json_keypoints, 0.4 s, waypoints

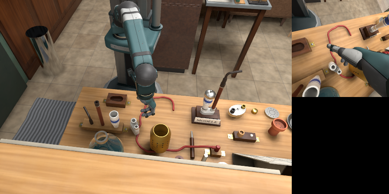R 639 257 103, 33 -50 -80, -45 66 -60, 0, tips 87 66 90, 23 68 99, 5 71 104. Base. Camera 1124 426 832, -62 -16 -77, -26 97 1
{"arm": {"points": [599.7, 317.2, 199.1, 643.8, 250.3, 109.2, 634.9, 263.6, 97.2], "thumb": [86.9, 66.3, 89.7], "index": [22.9, 68.0, 98.6], "middle": [4.8, 70.5, 103.9]}, "base": [0.0, 0.0, 0.000]}

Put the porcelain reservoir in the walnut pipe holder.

{"arm": {"points": [599.7, 317.3, 199.0, 647.5, 244.9, 114.1, 631.3, 269.0, 92.3], "thumb": [96.1, 35.4, 94.1], "index": [22.9, 68.0, 98.7], "middle": [4.8, 71.4, 103.6]}, "base": [-0.9, 0.0, 0.001]}
